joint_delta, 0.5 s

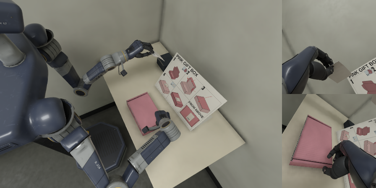R joints 70 64 -88 86 96 -69 -61, 468 -258 970, 1 1 -100, 34 94 1, 15, tips 15 25 124, 15 68 125, 7 43 74, -10 40 66, -21 39 60. L joints -44 20 15 113 -44 -41 26, 566 38 1220, 86 -2 -50, -50 2 -86, 0, tips 15 -41 123, 24 -53 125, 6 -52 125, -10 -43 56, -22 -42 51. Torso joints 679. Base. Camera 254 -494 1779, 22 48 -85, 90 -44 -1

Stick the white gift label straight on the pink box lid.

R499500500500500500501499t500500500i500500500m500500500r500500500l500500500 L349470427499252368682500t501493497i499503498m500505498r500500500l500500500 B500500500
